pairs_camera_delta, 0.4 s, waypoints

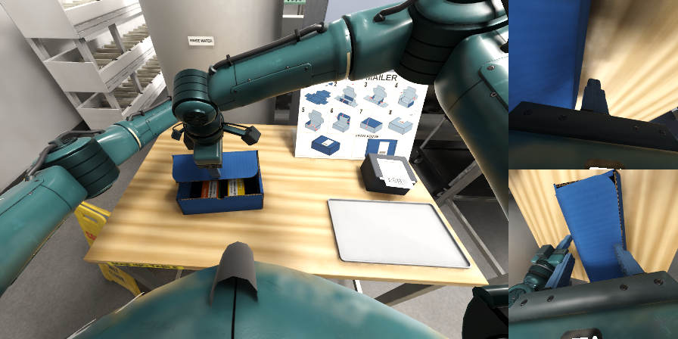R -91 -27 484, -3 36 93, 6 93 -36, 70. L -117 -48 685, 26 65 72, -7 -73 68, 0. Base. Head -4 47. Camera 1335, 0 -68 -73

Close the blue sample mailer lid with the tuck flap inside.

R: position x=+0 y=+0 z=+1 rotation rx=+0.3 ry=-0.2 rz=+0.5 | L: position x=+1 y=+2 z=-1 rotation rx=+0.1 ry=+0.0 rz=-0.1 | base forward=+0 left=+0 turn_left=+0.0 | head pan=+0.1 tilt=+0.0
